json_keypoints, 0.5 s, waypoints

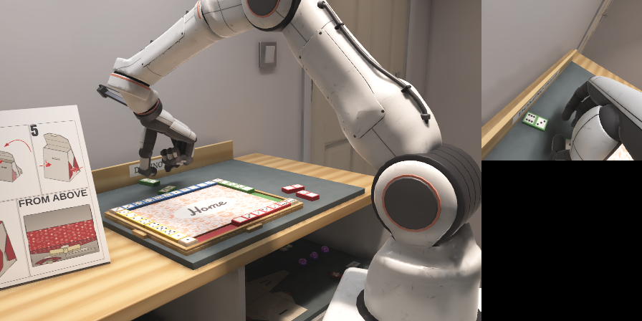R 697 -327 53, 19 -3 -98, -24 -97 -1, 17, tips 24 39 155, 24 93 157, 9 62 105, -14 57 93, -30 56 84. Base. Camera 50 648 372, 39 -89 -24, -92 -40 -2
{"arm": {"points": [674.5, -322.7, 170.8, 701.6, -309.0, 53.2, 692.8, -344.5, 52.7], "thumb": [23.9, 39.5, 154.9], "index": [24.4, 93.3, 156.9], "middle": [8.9, 61.5, 105.1], "ring": [-13.7, 56.9, 93.4], "little": [-30.4, 55.9, 84.2]}, "base": [0.0, 0.0, 0.000]}

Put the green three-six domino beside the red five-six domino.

{"arm": {"points": [719.0, -342.4, 146.3, 745.5, -327.9, 28.8, 739.0, -363.9, 28.6], "thumb": [23.8, 39.6, 154.9], "index": [24.4, 93.6, 156.8], "middle": [8.9, 61.6, 105.4], "ring": [-13.8, 56.8, 93.3], "little": [-30.2, 55.9, 84.3]}}
